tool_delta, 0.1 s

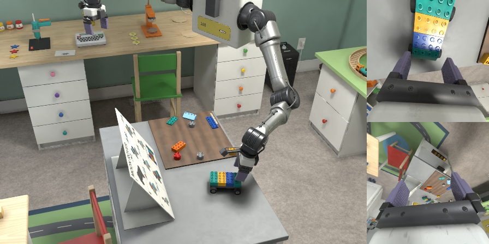R -396 768 1778, 3 99 -11, 52 8 85, 94. L 242 1122 1192, -23 97 1, 5 0 100, 70. Base. Camera 1206, 1 59 81, 100 -1 0

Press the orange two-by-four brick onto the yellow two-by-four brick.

R500500500 L528527500502502492475 B500500500
